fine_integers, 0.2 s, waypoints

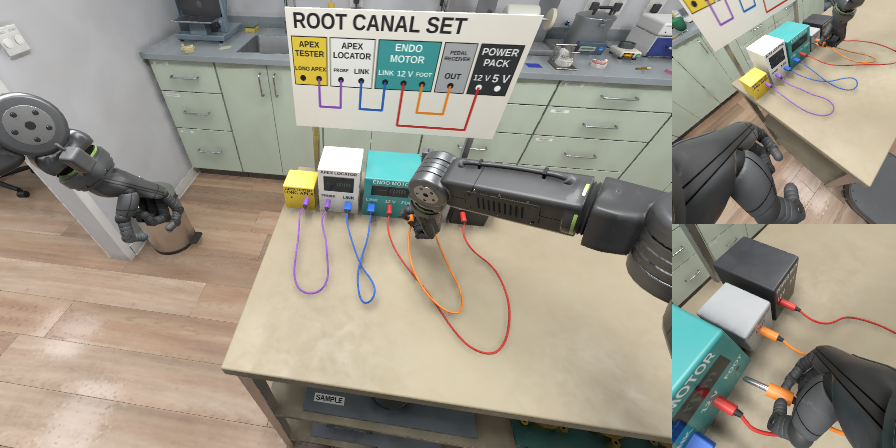R 625 -82 61, 38 53 -76, 4 -83 -56, 3, tips 15 27 90, 15 48 91, 6 38 53, -8 36 47, -19 35 43. L 405 331 191, -45 -18 -87, -86 35 37, 18, tips 14 -18 91, 14 -61 91, 5 -36 62, -8 -33 55, -18 -33 50. Base. Head 8 46. Camera 134 13 545, 69 9 -72, 14 -99 0
62491,-8239,6102,-24956,1072,-5052,316,1464,2718,8961,1546,4784,9127,566,3802,5273,-835,3588,4687,-1855,3536,4269,40494,33143,19052,15473,-21446,-1587,1775,1398,-1832,9059,1375,-6095,9141,529,-3640,6208,-826,-3343,5518,-1803,-3261,5001,0,0,0,1379,8004

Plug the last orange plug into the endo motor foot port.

63286,-8284,3253,-24866,1631,-5272,0,1595,3725,8493,1734,3800,8564,568,3755,5286,-844,3567,4670,-1798,3464,4332,40456,33122,19068,15471,-21444,-1590,1785,1314,-1817,9056,1352,-6092,9133,529,-3640,6216,-829,-3335,5511,-1793,-3307,4989,0,1,0,1359,7998
